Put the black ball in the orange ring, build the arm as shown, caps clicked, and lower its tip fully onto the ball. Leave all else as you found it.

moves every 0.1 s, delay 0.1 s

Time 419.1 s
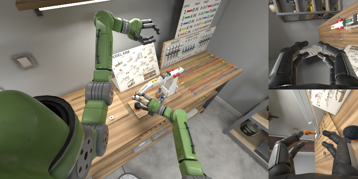C549 R505648362418513555523597512051t518466646i518533646m482533647r482466647e554623250 L527570407590534527464593503026t518521647i518479647m482480646r482521647e468593327 E529549

hold
hold
hold
hold
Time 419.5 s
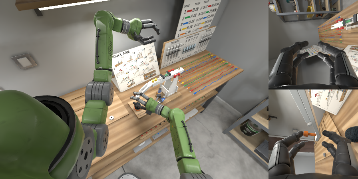C549 R503648363418513556524596512051t518466646i518533646m482533647r482466647e553623252 L527570407590534527464593503026t518521647i518479647m482480646r482521647e468593327 E529549

hold
Rt500503500i500497500m500497500r500503500
Rt500508500i500492500m500492500r500508500
Rt500508500i500488500m500488500r500512500
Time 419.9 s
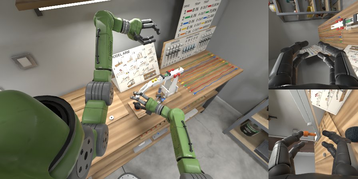C549 R503648363418513556524596512049t518467646i518532646m482532647r482468647e553623252 L527570407590534527464593503026t518521647i518479647m482480646r482521647e468593327 E529549

Rt500498500i500488500m500488500r500512500
Ri500501500m500488500r500512500
Rt500506499i500495499m500496499r500504499
Rt500522494i500482493m500483492r500517492
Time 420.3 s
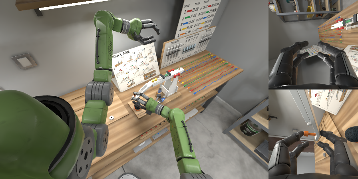C549 R503648363418513556524596512043t518467647i518526647m482518647r482481647e553623252 L527570407590534527464593503026t518521647i518479647m482480646r482521647e468593327 E529549

Rt500532489i500461481m500469482r500531482
Rt500537483i500450469m500461473r500539473
Rt500531485m500472481r500528481
Rt500533483i500454470m500470480r500530480
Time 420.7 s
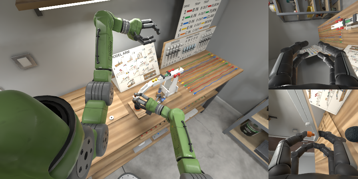C549 R503648363418513556523596512016t518481644i518514643m482505639r482495639e553623252 L527570407590534527464593503026t518521647i518479647m482480646r482521647e468593327 E529549

Rt500531484i500462477r500531480
Rm500469480
Ri500462476m500469479
Rt500529485i500460474m500469478r500531478
